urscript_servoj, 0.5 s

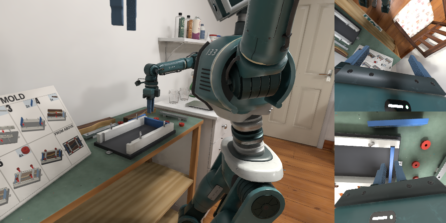R joints 76 84 -87 123 -97 82 53, 346 -361 944, 1 0 -100, -24 -97 0, 24. L joints -11 136 47 101 -38 103 -138, 332 252 1308, 0 0 -100, 0 100 0, 110. Torso joints 432. Base. Camera 223 721 1262, 3 -96 -28, -100 -4 4
servoj([1.3302, 1.4592, -1.5106, 2.1437, -1.7000, 1.4300, 0.9309]) # right
rq_move(198) # right
servoj([-0.1911, 2.3731, 0.8177, 1.7610, -0.6709, 1.8006, -2.4152]) # left
rq_move(0) # left
set_torso([0.432])
set_base([0.000, 0.000, 0.0000])

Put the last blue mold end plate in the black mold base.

servoj([1.4447, 1.3112, -1.3962, 1.8746, -1.5872, 1.6265, -0.1926]) # right
rq_move(195) # right
servoj([-0.1919, 2.3729, 0.8173, 1.7619, -0.6714, 1.7993, -2.4152]) # left
set_base([0.000, 0.000, -0.0004])
